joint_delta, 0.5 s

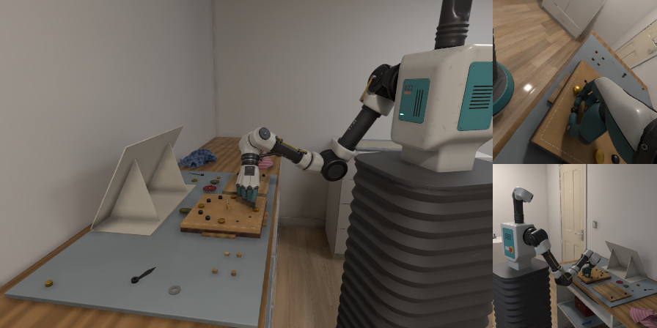R joints 18 16 101 53 -102 -59, 452 -210 37, 0 0 -100, 26 96 0, 7, tips 17 31 106, 18 60 108, 6 45 63, -10 42 56, -22 42 51. Torso joints 391. Base. Camera 635 620 434, -18 -94 -28, -98 19 0

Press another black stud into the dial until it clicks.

R502526519530492520508t500495500i499508499m500499510r500498506l501498505 B500500500
